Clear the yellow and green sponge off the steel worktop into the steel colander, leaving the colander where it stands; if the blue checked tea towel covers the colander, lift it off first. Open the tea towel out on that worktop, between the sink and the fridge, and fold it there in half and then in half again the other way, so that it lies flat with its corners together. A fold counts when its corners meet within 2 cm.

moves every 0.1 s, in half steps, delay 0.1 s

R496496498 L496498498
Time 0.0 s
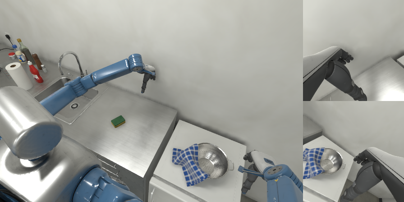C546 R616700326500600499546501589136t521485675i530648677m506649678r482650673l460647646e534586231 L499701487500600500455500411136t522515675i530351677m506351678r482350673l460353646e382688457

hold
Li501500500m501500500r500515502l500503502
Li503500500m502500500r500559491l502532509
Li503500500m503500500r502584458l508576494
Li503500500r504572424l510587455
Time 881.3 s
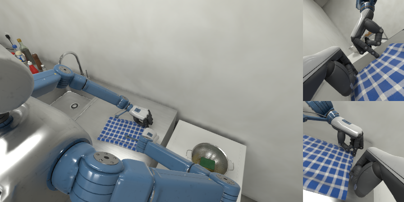C546 R493771406482598512545497589000t530562614i525567676m509562606r486557594l469555585e568675298 L500769438545586477423550539000t530437614i524432677m509438605r485442594l469445585e367664454

hold
Ri500503501
R496502494
R496502492i499504501
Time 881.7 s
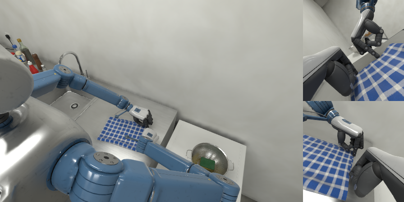C546 R494771406482598512546497589000t530562614i525566676m509562606r486557594l469555585e568675298 L500769438545586477423550539000t530437614i524432677m509438605r485442594l469445585e367664454

R494502490
R496504490i499503501
R496502490i499504501
R495504488
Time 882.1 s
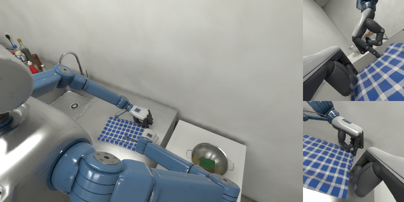C546 R493771405482598512546497589000t530562614i524568677m509562606r486557594l469555585e568675297 L500769438545586477423550539000t530437614i524432677m509438605r485442594l469445585e367664454

R495504488
R495504488i499504501
hold
hold
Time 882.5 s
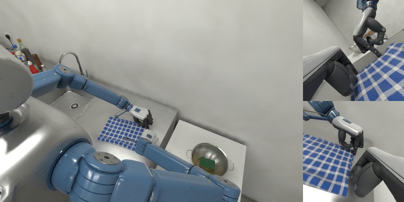C546 R493771404482598512546497589000t530562614i524568677m509562606r486557594l469555585e568675296 L500769438545586477423550539000t530437614i524432677m509438605r485442594l469445585e367664454

hold
R498494496
R500486494i499505501
R500478496i499503501e508484506
R500478498i500502501
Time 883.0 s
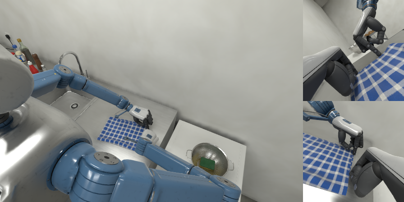C546 R493769403482598512546497589000t530562614i524568677m509562606r486557594l469555585e569674296 L500769438545586477423550539000t530437614i524432677m509438605r485442594l469445585e367664454

R498486500i500501500 L498488498
Ri500499500 L498478498i500499500
Ri500499500 L500472498
Ri500499500 L500474498i500499500
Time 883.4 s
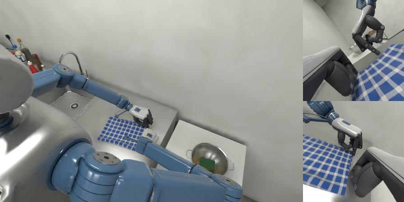C546 R493767403482598512546497589000t530562614i524569677m509562606r486557594l469555585e569673296 L500767438545586477423550539000t530437614i524432677m509438605r485442594l469445585e366663455

L498482496i500501500
Li500501500
R498498498
hold
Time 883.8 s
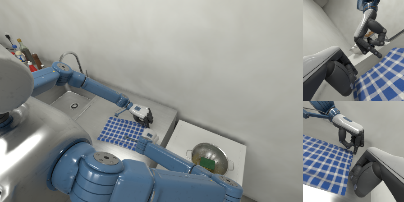C546 R493767403482598512546497589000t530562614i524568677m509562606r486557594l469555585e569673296 L501764438545587477423550539000t530437614i524432677m509438605r485442594l469445585e366660456

L498498500
hold
L498498500
L498498500
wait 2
R496500504 L496508498
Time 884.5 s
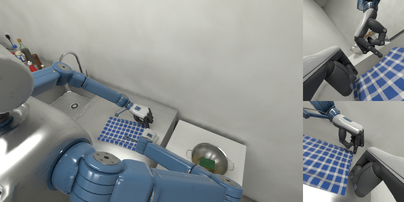C546 R493767403482598512546497589000t530562614i524568677m509562606r486557594l469555585e569673296 L501764438545586477423550539000t530437614i524432677m509438605r485442594l469445585e366660456

R496502508 L496516498
R497504512 L496520498
R497504512 L496516498
R496504510 L496512498
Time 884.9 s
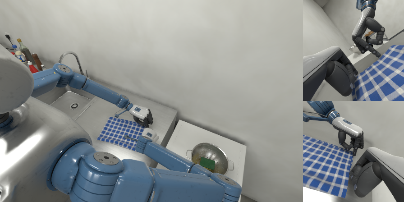C546 R493768405482598512546498589000t530562614i524568677m509562606r486557594l469555585e569674297 L500767438545586477423550539000t530437614i524432677m509438605r485442594l469445585e366663455

R496504508 L498508498
R496506504
R496508500
R496508498
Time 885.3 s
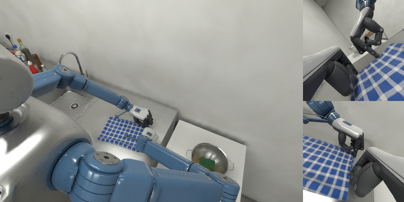C546 R493770407482598512546498589000t530562614i524568677m509562606r486557594l469555585e568675299 L501769438545586477423550539000t530437614i524432677m509438605r485442594l469445585e367664454

R498508500
Ri500501500 Li500499500
R496504496
R496504494
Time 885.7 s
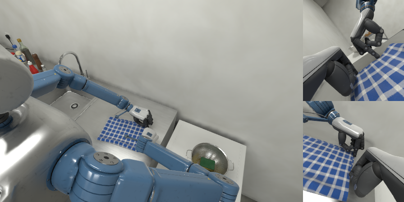C546 R493771407482598512546497589000t530562614i525566676m509562606r486557594l469555585e567675299 L500769438545586477423550539000t530437614i525433677m509438605r485442594l469445585e367664454

R496504492 Li499497501
R496504490i499504501
R493502488
R493502488i499505502
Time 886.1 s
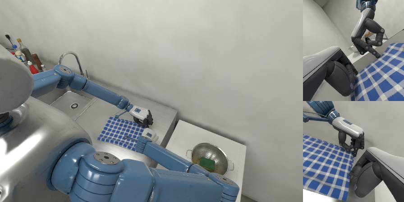C546 R493771406482598512546497589000t530562614i525566676m509562606r486557594l469555585e567676298 L500769438545586477423550539000t530437614i524431677m509438605r485442594l469445585e367664454

R496504490i499505502
R496504490i499505502
R495504488
hold
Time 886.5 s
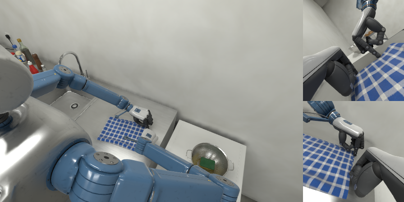C546 R492770405482598513546497589000t530562614i524570678m509562606r486557594l469555585e567676297 L500769438545586477423550539000t530437614i524431677m509438605r485442594l469445585e367664454

Ri500501500 Li500499500
Ri500499500 Li500501500
hold
Li500499500
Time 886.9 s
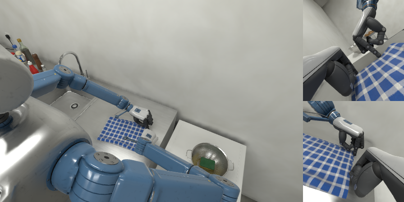C546 R492771404482598513546497589000t530562614i524570677m509562606r486557594l469555585e567676297 L500769438545586477423550539000t530437614i524432677m509438605r485442594l469445585e367664454

hold
Ri500499500
R498496494i500498499 Li500502500
R498488494 Li500501500
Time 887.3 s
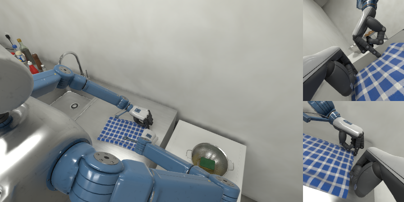C546 R492770404482598512546497589000t530562614i524570678m509562606r486557594l469555585e568676297 L500769438545586477423550539000t530437614i524431677m509438605r485442594l469445585e367664454

R502480494i500499500 Li500503499
R506480494e510482504 L498496498i500501500
R504488496e508486506 L498488498
L498478500
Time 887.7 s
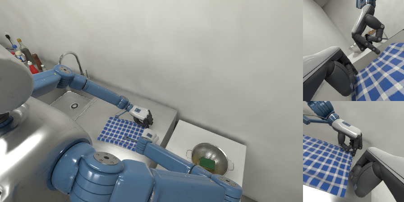C546 R493767403482598512546497589000t530562614i525567677m509562606r486557594l469555585e569673296 L500768438545586477423550539000t530437614i524432677m509438605r485442594l469445585e367664454

Ri500501500 L498470500
L498472500
R498496498 L498484498
Ri500499500
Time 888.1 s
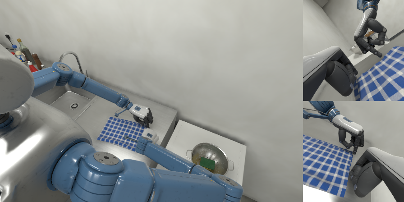C546 R493767403482598512546497589000t530562614i525568676m509562606r486557594l469555585e569673296 L501764438545586477423550539000t530437614i524432677m509438605r485442594l469445585e366661456

Ri500500501
Ri500499500
Ri500501500
R496502504i500501500 L496508496
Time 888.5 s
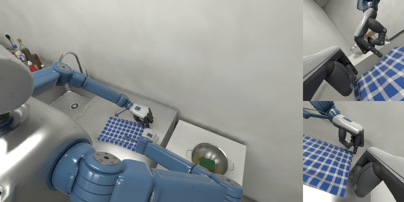C546 R493767403482598512546497589000t530562614i525567677m509562606r486557594l469555585e569673296 L501764438545586477423550539000t530437614i524432677m509438605r485442594l469445585e366660456

R496504510 L496516494
R499504512 L496520494
R499504512i499502501 L498516496
R498504510 L498512498
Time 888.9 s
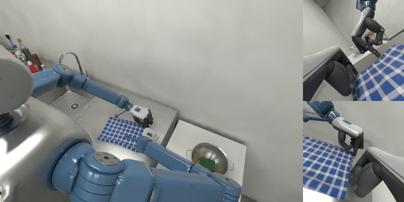C546 R493768405482598512546498589000t530562614i525565676m509562606r486557594l469555585e569674298 L500768437545586477423550539000t530437614i524432677m509438605r485442594l469445585e366664454

R498504508 L498508498
R498504504
R496508502i500501500 L496500498
R496510500
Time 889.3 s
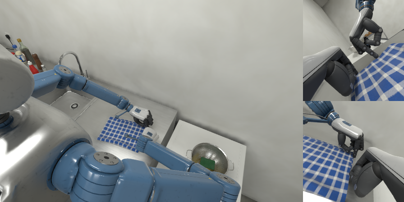C546 R493770407482598512546498589000t530562614i524567677m509562606r486557594l469555585e568674299 L501769437545586477423550539000t530437614i524432677m509438605r485442594l469445585e367665454

R498508498
R498504498i500499500
Ri500501501
R496502494i500501500
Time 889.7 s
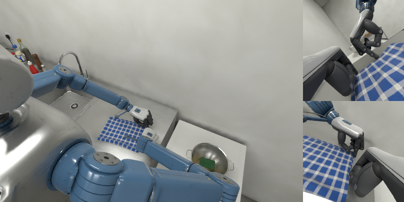C546 R494771407482598512546497589000t530562614i525566676m509562606r486557594l469555585e568675299 L500769437545586477423550539000t530437614i524432677m509438605r485442594l469445585e367665454

R494502490i500503501
R494502490i499503501
R494502490
R493502488i499503501
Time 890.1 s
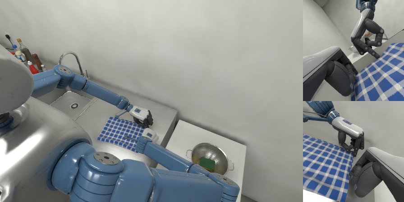C546 R493771406482598512546497589000t530562614i525567677m509562606r486557594l469555585e568675298 L500769437545586477423550539000t530437614i524432677m509438605r485442594l469445585e367665454

R493504488
R493504488
R495504488i500499500
R495504488i500497499
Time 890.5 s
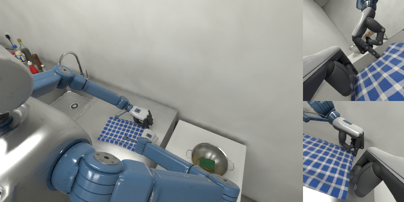C546 R492771404482598512546497589000t530562614i524571678m509562606r486557594l469555585e568676297 L500769437545586477423550539000t530437614i524432677m509438605r485442594l469445585e367665454

R493504488
Ri500497499
Ri500496499
hold
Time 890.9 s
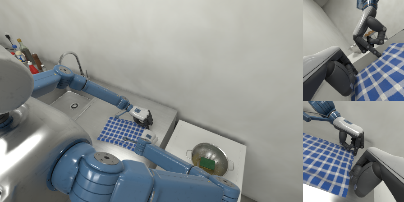C546 R492771403483598513546497589000t530562614i524570678m509562606r486557594l469555585e568676296 L500769437545586477423550539000t530437614i524432677m509438605r485442594l469445585e367665454

Li500501499
R498502496i500499500
hold
Li501504499
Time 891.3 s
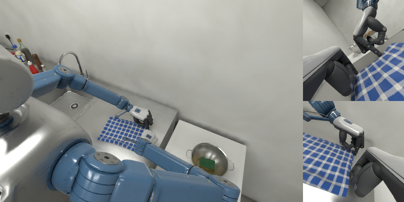C546 R492771403482598512546497589000t530562614i525566676m509562606r486557594l469555585e568676296 L500769437545586477423550539000t530437614i524432676m509438605r485442594l469445585e367665454

Ri500501500 L498498498i501505499
R498496496i499500500 Li501506498
R498488496i500499500 Li500502499
R502480498i499500500 Li500501499
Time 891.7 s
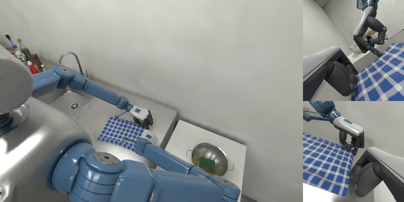C546 R492771403482598512546497589000t530562614i524568677m509562606r486557594l469555585e568676296 L501769437545586477423550539000t530437614i525435676m509438605r485442594l469445585e367664454

R506478500i500501500e508482506
R504484500 L498492500i500501499
L498480502i500503499
Ri500499500 L498472502i500500501
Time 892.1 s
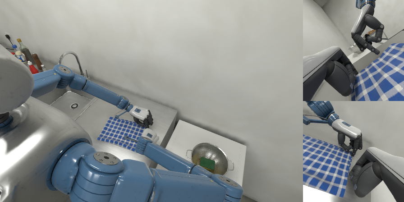C546 R493767403482598512546497589000t530562614i525568677m509562606r486557594l469555585e569673296 L501768438545586477423550539000t530437614i525436675m509438605r485442594l469445585e366663454

Ri500500501 L498470502i499497502
L498480500i499496502
L498490500
R498498500
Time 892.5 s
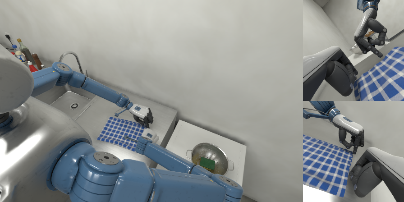C546 R493767403482598512546497589000t530562614i525567676m509562606r486557594l469555585e569673296 L501764438545587477423550539000t530437614i525433677m509438605r485442594l469445585e366661456

hold
hold
L496498498
hold
hold
L496498498
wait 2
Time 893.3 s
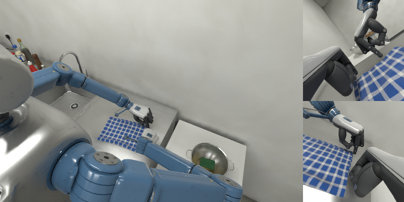C546 R493767403482598512546497589000t530562614i525567676m509562606r486557594l469555585e569673296 L501764438545586477423550539000t530437614i524432677m509438605r485442594l469445585e365661456

R496498508 L496508496
R497498518 L494518494e512512493
R497500524 L494520494
R497500524 L496514498
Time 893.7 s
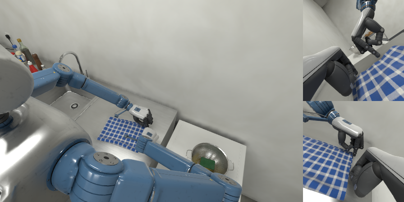C546 R493767406482598512546498589000t530562614i525567676m509562606r486557594l469555585e569674299 L500767437545586477423550539000t530437614i524432677m509438605r485442594l469445585e366662455

R497500520 L498512498
R495500516 L498508498
R496504510 L498504498
R498510502
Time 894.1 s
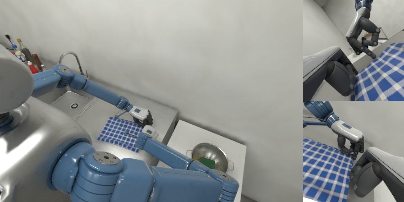C546 R493768410482598512545498589000t530562614i525567676m509562606r486557594l469555585e568675301 L500769437545586477423550539000t530437614i524432677m509438605r485442594l469445585e367664454

R498514498
R498514498 L498500498
R498508500
hold
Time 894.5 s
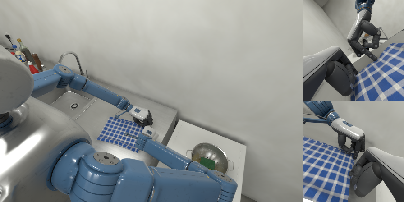C546 R493770410482598512546497589000t530562614i525566676m509562606r486557594l469555585e567676301 L500769437545586477423550539000t530437614i524432677m509438605r485442594l469445585e367664454

R496504494i499503501
R494504492
R494504490i499503501
R495504488 Li500499500
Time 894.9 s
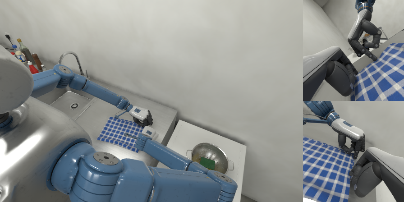C546 R492770410482598512546497589000t530562614i524568677m509562606r486557594l469555585e567676301 L500769437545586477423550539000t530437614i524432677m509438605r485442594l469445585e367664454

R495504486
R495506486e502498504
R493506486 Li500502500
R493506486 Li500503499
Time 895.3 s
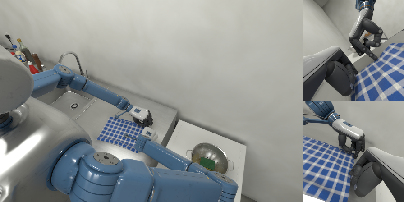C546 R492770408482598513546496589000t530562614i524571678m509562606r486557594l469555585e567676300 L500769437545586477423550539000t530437614i524431677m509438605r485442594l469445585e367664454

R493506486i500497499
R495506488i501496499 Li500501499
R496506490i501495498 Li500502499
Ri501494498 Li501504499
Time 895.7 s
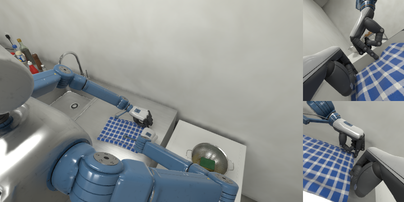C546 R492770407483598513546497589000t530562614i524571678m509562606r486557594l469555585e567676299 L500769437545586477423550539000t530437614i525432676m509438605r485442594l469445585e367664454

Li501507498
hold
Li501504498
Ri500501500
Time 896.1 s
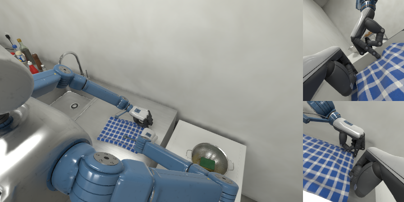C546 R492770406482598512546497589000t530562614i525566676m509562606r486557594l469555585e567676299 L500769437545586477423550539000t530437614i525436676m509438605r485442594l469445585e367664454

hold
Ri499502501 Li500504498
Li501506498
R496494496i499503501 Li501507498
R498486496i499503501
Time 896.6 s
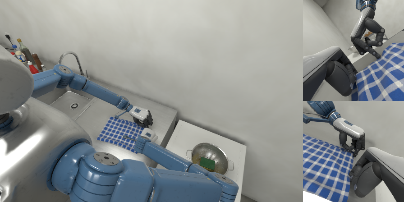C546 R491770406482598512546497589000t530562614i525566676m509562606r486557594l469555585e567676299 L500769437545586477423550539000t530437614i525437675m509438605r485442594l469445585e367664454

R500480496 Li500502498
R502480492 Li501505497
R505486486i499500500 Li500502499
R507492484i500499500 L496500498i500502499
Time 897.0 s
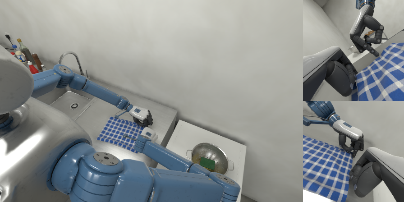C546 R492767405482598512546497589000t530562614i524569677m509562606r486557594l469555585e568674298 L500769437545586477423550539000t530437614i526440673m509438605r485442594l469445585e367664454

R503496488 L498490500i500502499
L500480500i500502499
L500472502i499498501
L498472502i499495503
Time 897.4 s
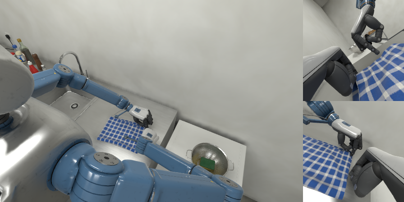C546 R493767403482598512546497589000t530562614i524568677m509562606r486557594l469555585e569673296 L500767437545586477423550539000t530437614i526442672m509438605r485442594l469445585e366663455

L496482500i499494503
Li499494502
Li499496501
Li499497501
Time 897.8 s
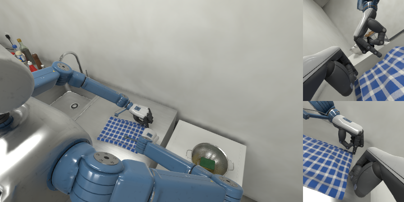C546 R493767403482598512546497589000t530562614i524568677m509562606r486557594l469555585e569673296 L500764438545587477423550539000t530437614i525435676m509438605r485442594l469445585e366660456

Li500498501
hold
R504494504 L498496500i500499500
R517486513 L496496502
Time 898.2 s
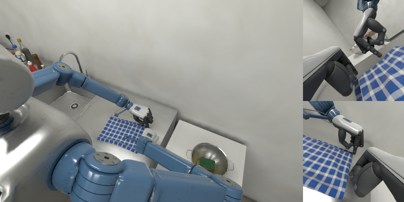C546 R493767403482598512546497589000t530562614i524568677m509562606r486557594l469555585e569673296 L500764438545586477423550539000t530437614i525433677m509438605r485442594l469445585e366660456

R529478523e511474512 L494496504
R538472532 L492496506
R538472534502496500500 L490494506
R531480531504488498500 L488494507
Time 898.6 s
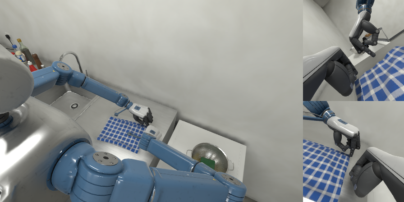C546 R499763408482598512545497589000t530562614i524568677m509562606r486557594l469555585e571669297 L500763439545586477423550539000t530437614i525432676m509438605r485442594l469445585e365659456

R521486527508480498500 L488494509
R515490521514474499500 L490494508
R513494517516468499500 L490494508
R511496516516466499500 L490494508
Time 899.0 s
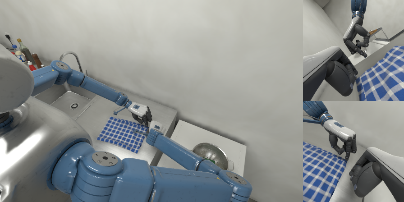C546 R505760414481597514533492594000t530562614i524568677m509562606r486557594l469555585e573664295 L498762441545586477423550539000t530437614i525432676m509438605r485442594l469445585e364659457

R509498518518466499500e508482498 L488494509
R511502518518466499500 L488494511
R509500520516466499500 L488494511
R509500518516466499500 L488494511
